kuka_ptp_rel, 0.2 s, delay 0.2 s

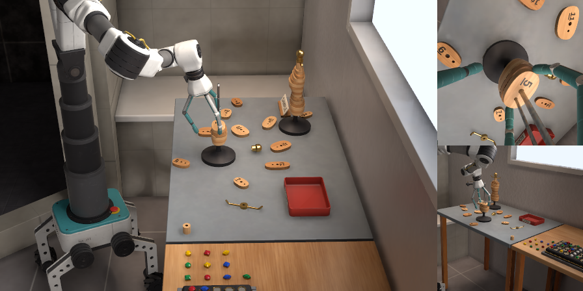R joints 35 88 -70 138 45 -66 83, 390 -401 130, 24 -10 -97, 90 -36 26, 89, tips 0 -56 199, 42 23 200, -43 23 200. Torso joints 482. Base. Camera -366 -2156 1285, 34 77 -54, 91 -41 0

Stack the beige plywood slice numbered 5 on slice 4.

PTP_REL {A1 -0.75, A2 1.19, A3 -0.53, A4 1.94, A5 -1.26, A6 0.01, A7 0.38}
GRIP(96.0)
SET_thumb({thumb_x 0.0, thumb_y 2.7, thumb_z 0.0})
SET_index({index_x 1.5, index_y 1.3, index_z -0.1})
SET_middle({middle_x -1.1, middle_y 1.3, middle_z -0.2})
